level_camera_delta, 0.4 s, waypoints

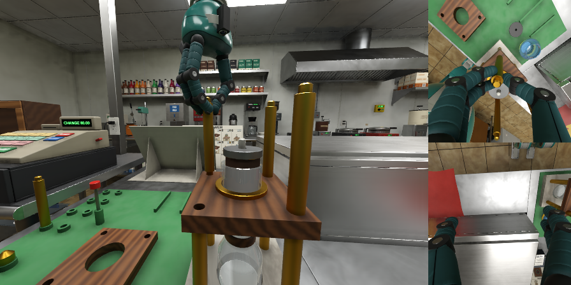R 342 -83 149, 0 100 -1, -100 0 8, 126, tips 0 -75 146, 12 74 147, -12 74 147. L -8 -31 253, 0 100 0, 77 0 64, 5, tips 0 11 144, 12 -11 146, -12 -11 145. Base. Head 5 7. Camera 276, 0 13 99, 100 0 0

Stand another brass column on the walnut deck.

R500500500501500500500 L500508500500499500495t500478488i500518492m500517492 B500500500 E501500
